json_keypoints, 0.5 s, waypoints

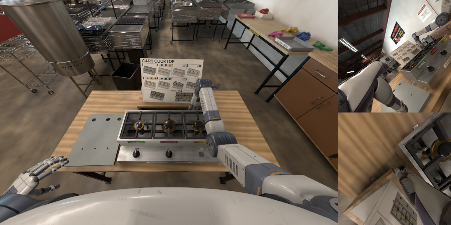R 724 -185 929, 80 17 -58, -57 -12 -82, 28, tips 56 104 74, 26 140 101, 4 153 102, -18 145 97, -39 120 89. L 208 439 1011, 56 -32 -76, -66 38 -65, 96, tips 15 12 123, 21 -106 124, 4 -106 125, -13 -107 121, -28 -104 102. Base. Head 0 52. Camera 125 -1 1523, 62 0 -79, 0 -100 0
{"right": {"points": [628.1, -204.6, 998.6, 737.6, -182.0, 948.9, 710.6, -187.6, 909.9], "thumb": [55.7, 103.9, 74.5], "index": [26.1, 140.3, 101.0], "middle": [3.9, 153.1, 102.3], "ring": [-17.8, 145.2, 97.4], "little": [-39.3, 120.1, 88.8]}, "left": {"points": [140.9, 477.4, 1102.4, 169.7, 460.8, 973.4, 246.7, 417.1, 1048.3], "thumb": [15.0, 12.1, 122.9], "index": [21.1, -105.9, 124.1], "middle": [4.3, -105.9, 125.1], "ring": [-12.7, -106.9, 121.3], "little": [-28.1, -104.3, 102.3]}, "base": [0.0, 0.0, 0.000], "head": [0.002, 0.906]}

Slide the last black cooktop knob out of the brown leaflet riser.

{"right": {"points": [628.3, -212.2, 985.8, 737.7, -189.2, 936.0, 710.6, -194.8, 896.9], "thumb": [55.6, 103.8, 74.4], "index": [26.7, 143.5, 97.0], "middle": [3.9, 153.2, 102.2], "ring": [-17.2, 144.3, 97.9], "little": [-39.9, 123.1, 84.5]}, "left": {"points": [140.9, 478.0, 1102.7, 169.7, 461.4, 973.7, 246.7, 417.7, 1048.6], "thumb": [15.0, 12.2, 122.9], "index": [21.1, -106.1, 124.4], "middle": [4.3, -106.1, 125.1], "ring": [-12.9, -106.7, 122.1], "little": [-28.6, -104.7, 101.6]}, "base": [0.0, 0.1, 0.000]}
